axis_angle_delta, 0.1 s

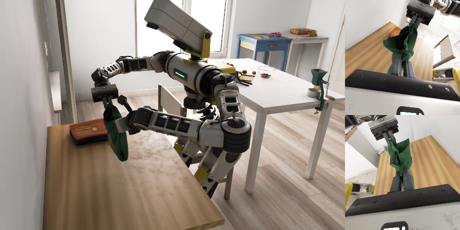R 403 -74 225, 8 89 -45, 98 -14 -12, 7. L 402 73 225, 8 -89 -45, -98 -15 12, 7. Base. Camera 713 1041 710, -44 -80 -41, -88 47 3

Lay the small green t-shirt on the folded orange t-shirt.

right position: 0.9 -2.7 1.2; rotation: 0.12 -0.91 -0.40 1.9; gripper: 0.5
left position: 0.9 -2.7 1.2; rotation: -0.18 -0.94 -0.28 2.0; gripper: 0.4
